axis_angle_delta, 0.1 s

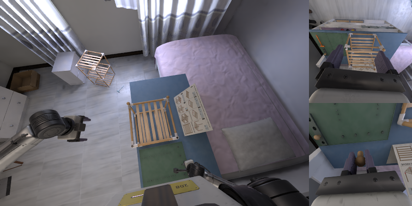R 25 -211 222, -1 0 -100, 100 9 -1, 24. L 337 322 543, 1 -5 -100, 99 -14 1, 84. Base. Camera 215 -10 1063, 36 -6 -93, -17 -98 0

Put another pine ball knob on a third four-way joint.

right position: 5.0 1.0 3.8; rotation: -0.01 -0.01 -1.00 24.7; gripper: 0.0
left position: 0.0 0.0 0.0
